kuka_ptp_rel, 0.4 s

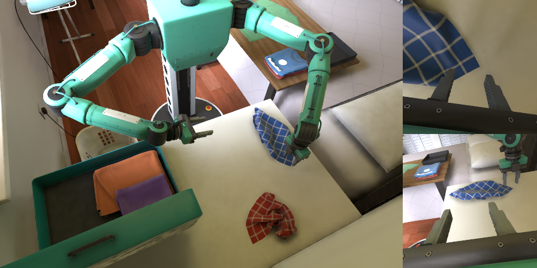R joints 80 65 -91 115 -28 39 -79, 507 -131 996, 1 95 -31, 100 -1 0, 61. L joints 92 29 -113 73 97 -68 -48, 711 206 810, 3 0 -100, 100 0 3, 49. Torso joints 585. Base. Camera 1033 -422 1847, -49 25 -84, 42 91 3

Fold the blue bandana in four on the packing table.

R: PTP_REL {A1 0.51, A2 -0.03, A3 -0.81, A4 -0.05, A5 0.53, A6 -0.17, A7 -0.61}
L: PTP_REL {A1 -3.20, A2 -1.38, A3 -0.10, A4 -3.97, A5 0.48, A6 0.83, A7 -2.35}
SET_torso({t1 1.2})
